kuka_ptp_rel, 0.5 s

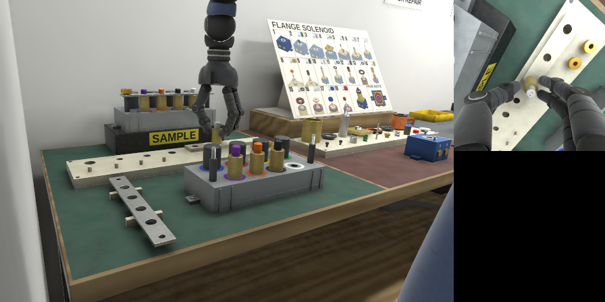R joints 115 19 -120 95 -67 21 -46, 809 -51 76, 0 0 -100, -87 -50 0, 32, tips 0 -28 176, 15 27 178, -15 26 178. Torso joints 606. Base. Camera 55 386 268, 81 -51 -28, -52 -85 4

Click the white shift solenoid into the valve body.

PTP_REL {A1 -0.01, A2 0.02, A3 0.01, A4 0.07, A5 0.01, A6 -0.04, A7 0.04}
GRIP(21.3)
SET_thumb({thumb_x 0.0, thumb_y 5.1, thumb_z 0.0})
SET_index({index_x 0.0, index_y -4.8, index_z 0.7})
SET_middle({middle_x 0.0, middle_y -5.0, middle_z -0.1})
